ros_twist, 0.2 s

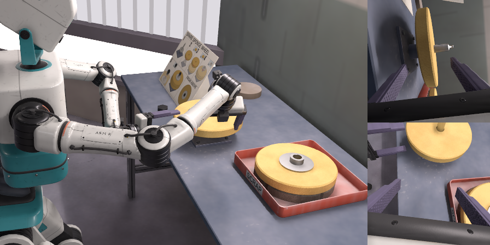R 629 -87 203, 15 56 -81, 97 -22 3, 128. L 560 143 96, 97 25 -8, 7 2 100, 100. Base. Camera 73 -1298 913, 30 83 -47, 95 -32 4

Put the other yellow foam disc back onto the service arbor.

right_twist: {linear: {x: -0.007, y: -0.155, z: -0.062}, angular: {x: -0.48, y: 0.06, z: 0.29}}
right_gripper: {position: 0.128}
left_twist: {linear: {x: 0.023, y: -0.076, z: 0.021}, angular: {x: -0.22, y: 1.07, z: -0.14}}
left_gripper: {position: 0.128}
cmd_vel: {linear: {x: 0.000, y: 0.000}, angular: {z: 0.00}}
